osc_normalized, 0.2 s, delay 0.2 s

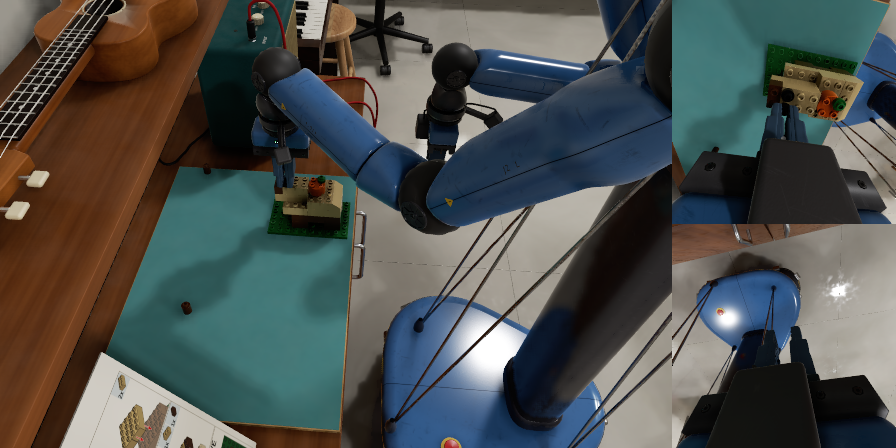R 190 -215 807, 1 0 -100, 0 -100 0, 18. L 471 -128 834, 0 0 -100, -100 0 0, 7. Base. Camera 331 558 1510, 4 -65 -76, -100 -8 1

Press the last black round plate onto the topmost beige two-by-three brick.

[0.000, 0.000, 0.000, 0.000, 0.000, 0.000, 0.61, 0.001, 0.001, -0.008, 0.000, 0.000, 0.000, 1.00, 0.000, 0.000, 0.000]
